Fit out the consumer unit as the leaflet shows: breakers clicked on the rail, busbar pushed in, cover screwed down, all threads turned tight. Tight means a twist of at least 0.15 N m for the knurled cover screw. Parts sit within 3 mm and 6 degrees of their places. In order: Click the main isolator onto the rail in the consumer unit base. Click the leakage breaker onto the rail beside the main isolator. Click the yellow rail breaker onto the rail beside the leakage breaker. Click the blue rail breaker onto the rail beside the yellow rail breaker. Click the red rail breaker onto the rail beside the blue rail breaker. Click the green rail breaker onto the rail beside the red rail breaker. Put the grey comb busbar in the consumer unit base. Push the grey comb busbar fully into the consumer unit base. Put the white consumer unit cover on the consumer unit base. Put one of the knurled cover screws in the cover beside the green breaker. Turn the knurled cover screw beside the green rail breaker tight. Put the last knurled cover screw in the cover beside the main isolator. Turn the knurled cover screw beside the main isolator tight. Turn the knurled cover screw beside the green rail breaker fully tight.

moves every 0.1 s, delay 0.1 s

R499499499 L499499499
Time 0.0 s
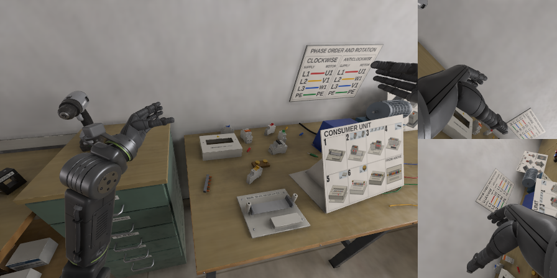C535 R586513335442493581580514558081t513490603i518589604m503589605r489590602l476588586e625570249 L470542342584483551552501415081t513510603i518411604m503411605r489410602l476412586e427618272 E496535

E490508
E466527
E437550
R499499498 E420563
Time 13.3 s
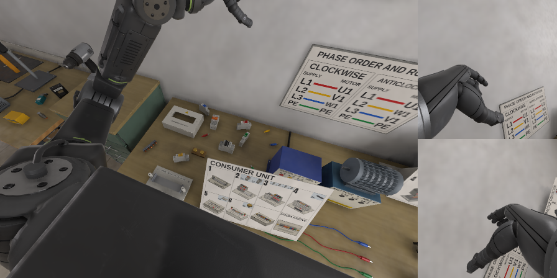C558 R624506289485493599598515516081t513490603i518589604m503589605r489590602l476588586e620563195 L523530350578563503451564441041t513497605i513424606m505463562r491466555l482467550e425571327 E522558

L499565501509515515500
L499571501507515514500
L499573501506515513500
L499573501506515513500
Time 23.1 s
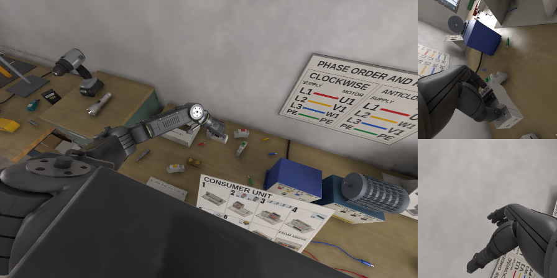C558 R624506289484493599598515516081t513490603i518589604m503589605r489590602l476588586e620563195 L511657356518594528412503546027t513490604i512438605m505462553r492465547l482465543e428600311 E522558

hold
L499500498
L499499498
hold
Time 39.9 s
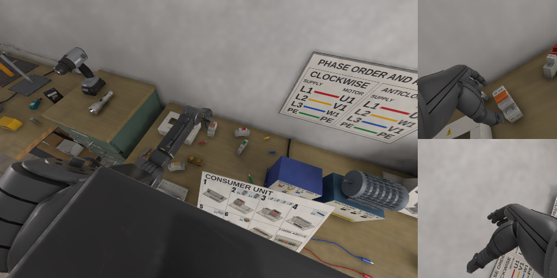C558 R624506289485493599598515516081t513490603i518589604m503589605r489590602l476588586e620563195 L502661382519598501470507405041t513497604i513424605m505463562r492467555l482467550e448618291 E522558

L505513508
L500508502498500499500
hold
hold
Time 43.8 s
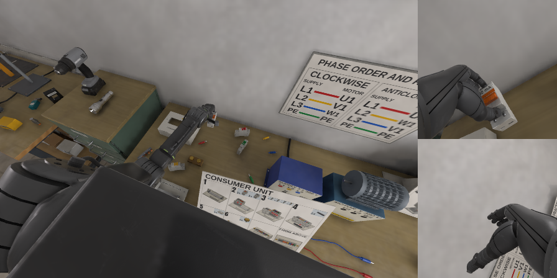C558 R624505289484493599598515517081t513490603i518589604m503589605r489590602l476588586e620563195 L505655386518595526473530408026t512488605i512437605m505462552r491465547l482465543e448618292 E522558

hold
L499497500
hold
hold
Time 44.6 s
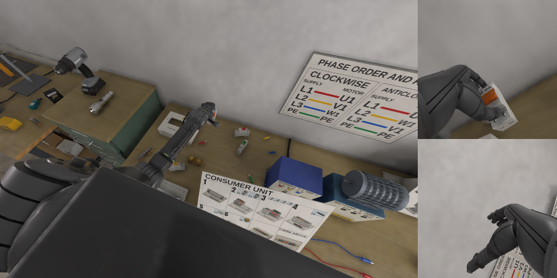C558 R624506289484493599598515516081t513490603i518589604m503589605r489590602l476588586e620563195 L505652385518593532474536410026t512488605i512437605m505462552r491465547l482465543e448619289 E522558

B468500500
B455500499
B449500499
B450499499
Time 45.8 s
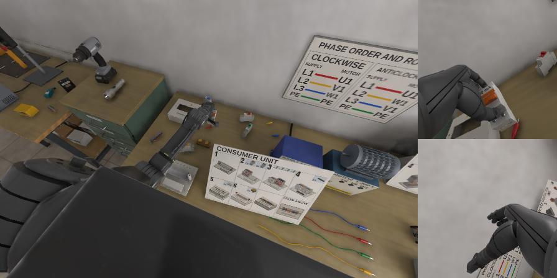C558 R624506289484493599598515516081t513490603i518589604m503589605r489590602l476588586e620563194 L504652385517593532474535410026t511488604i512437605m505462552r492464547l482465543e447619288 E522558

hold
hold
hold
hold
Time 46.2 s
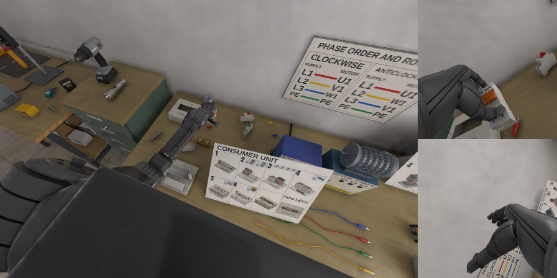C558 R624506289484493599598515516081t513490603i518589604m503589605r489590602l476588586e620563195 L505652386518593532474536410026t511488604i512437605m505462552r492464547l482465543e448619289 E522558

hold
hold
hold
L498498498
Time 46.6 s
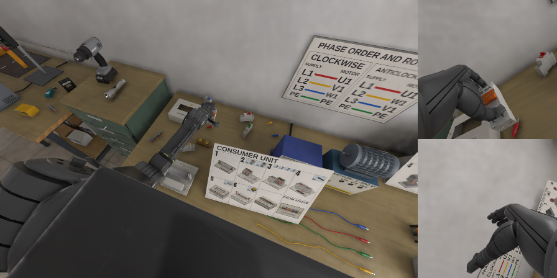C558 R624506289484493599598515516081t513490603i518589604m503589605r489590602l476588586e620563195 L505652385518593532474536410026t511488604i512437605m505462552r492464547l482465543e448619289 E522558

L492494491501500501500t502478495
L484489480503500501500
L474483467504501502500
L466479456505501503500
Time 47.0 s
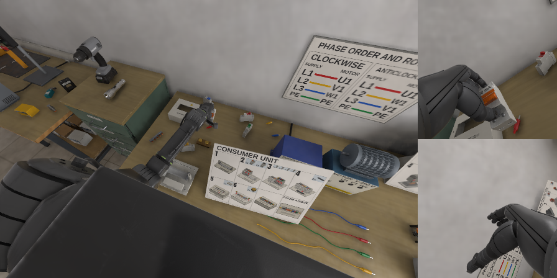C558 R624506289484493599598515516081t513490603i518589604m503589605r489590602l476588586e620563194 L501649381517593534473537411026t511488604i512437605m505462552r492464547l482465543e443621283 E522558

L459479449505501504500
L456482445503502505500
L455488443501502505500
L454493442500502505500
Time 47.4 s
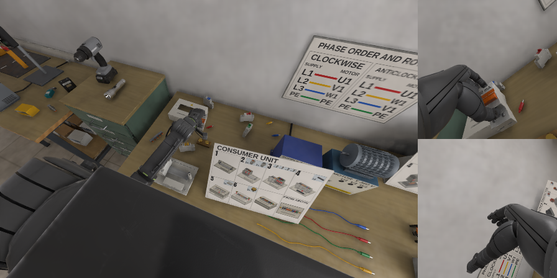C558 R624506289484493599598515517081t513490603i518589604m503589605r489590602l476588586e620563195 L488644365513592537470540413026t511488604i512437605m505462552r492464547l482465543e429621269 E522558

L454496441499502505500
L454498441498502505500
L454501442494503504500e449470454
L454505443490503502500e446462461
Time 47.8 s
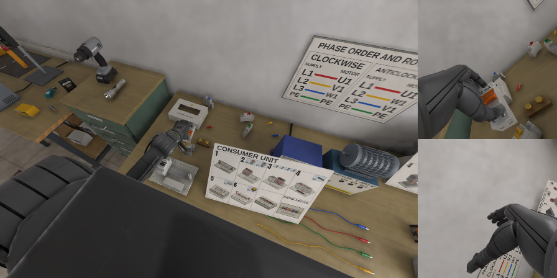C558 R624506290484493598598515517081t513490603i518589604m503589605r489590602l476588586e621562195 L474643347509593535466536413026t511488604i512437605m505462552r492464547l482465543e414615253 E522558

L454511445482504499500
L455518448475505496500
L459524454471505493500
L465529461472505492500t503478496
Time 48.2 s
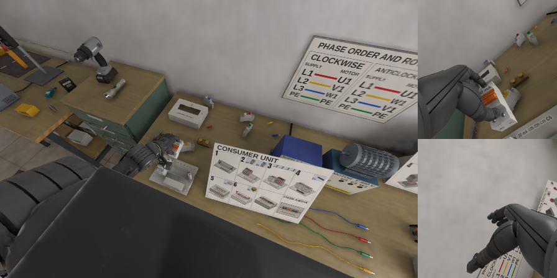C558 R624505290484493598598514517081t513490603i518589604m503589605r489590602l476588586e621562195 L462647332512598517463521409026t511488604i512437605m505462552r492464547l482465543e400605247 E522558

L475534473478503494500
L484538483486502496500
L491538492
L496535496
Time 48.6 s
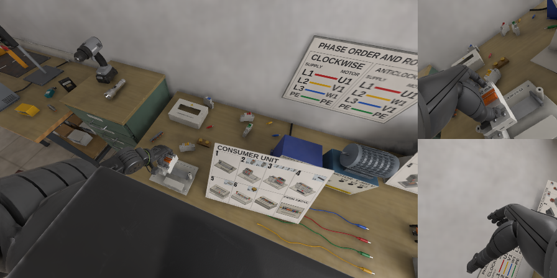C558 R624505290484493599598514517081t513490603i518589604m503589605r489590602l476588586e621562195 L454658322519598495460503408026t512488604i512437605m505462552r492464547l482465543e389592250 E522558

L498524498
hold
hold
L499501499
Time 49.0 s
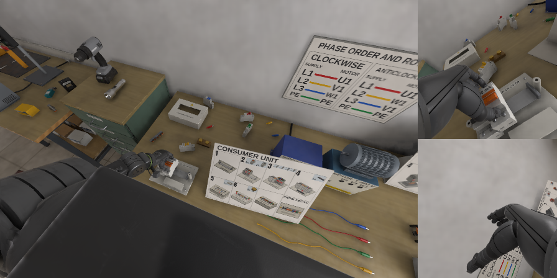C558 R624505290484493599598515516081t513490603i518589604m503589605r489590602l476588586e621562195 L454666322519598493460501408026t512488604i512437605m505462552r492464547l482465543e390594251 E522558

hold
hold
L498505500501499502500
L496510500
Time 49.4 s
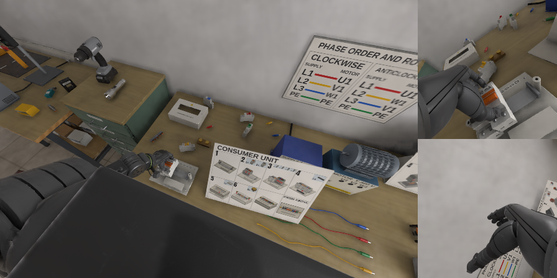C558 R624505290484493599598514516081t513490603i518589604m503589605r489590602l476588586e621562195 L454666322519598493460501408026t512488604i512437605m505462552r492464547l482465543e391595251 E522558

L496514500502499502500
L497515500
L499513500
L500509501
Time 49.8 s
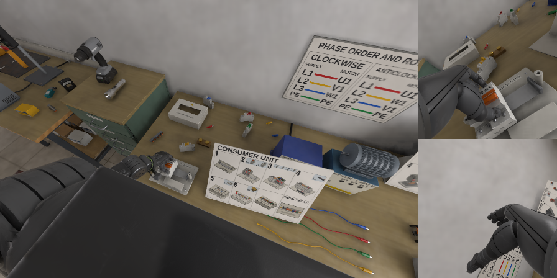C558 R624505290484493599598515516081t513490603i518589604m503589605r489590602l476588586e621562195 L453670322517598495461502408026t512488604i512437605m505462552r492464547l482465543e392597250 E522558

L499505500
L499503498
L499502498
L499502499
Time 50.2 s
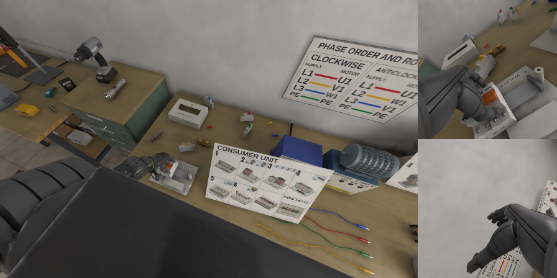C558 R624505290484493599598515516081t513490603i518589604m503589605r489590602l476588586e621562195 L453672322517598495461502408026t512488604i512437605m505462552r492464547l482465543e393598250 E522558

L500503500
L500504500
L500504499
L499503499
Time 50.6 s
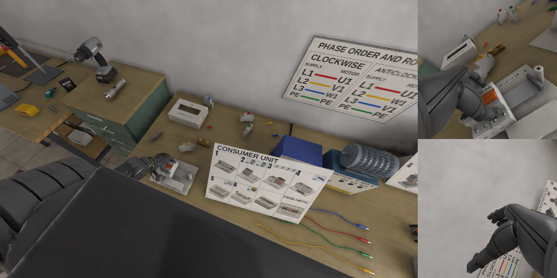C558 R624505290484493599598515516081t513490603i518589604m503589605r489590602l476588586e621562195 L453674322517598495461502408026t513488604i512436605m505462552r492464547l482465543e394599251 E522558

hold
hold
Lt501479496
hold
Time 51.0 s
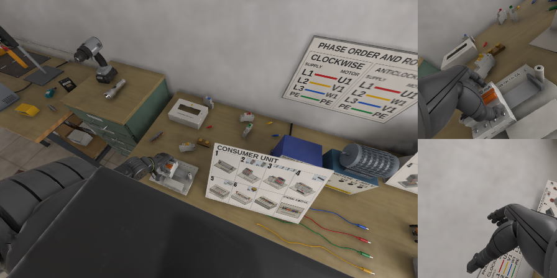C558 R624506290484493599598515516081t513490603i518589604m503589605r489590602l476588586e621562195 L452674322517598495461502408026t512488604i512436605m505462552r492464547l482465543e394599251 E522558

hold
L500501499t500489499i502512498
L500500499500500500500t501500500i500501500
L500499499t500501500i500499500
Lt500502500i500499500
Lt500502500i500499500
Lt500503500i500498500
Lt501507500i501491500m500501504r500500502l500501503
L499500499t501505500i501492500m500500505r500501503
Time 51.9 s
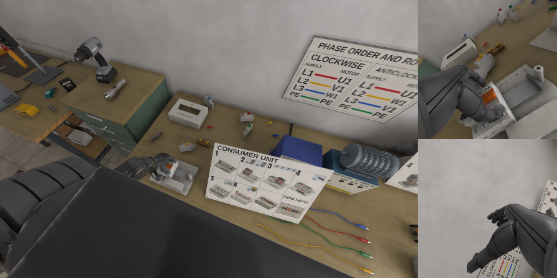C558 R624505290484493599598515516081t513490603i518589604m503589605r489590602l476588586e621562195 L453674322517598495461502408033t512492604i512430606m505463553r492464547l481465543e394599251 E522558

Li501495500m500500506r500502506l501502505
L499497499t500501500m500500505l500500503
L500485500m500500504r500500503l500500502
L502474504501498500500t500495500i500502500m500500504r500500503l500501503
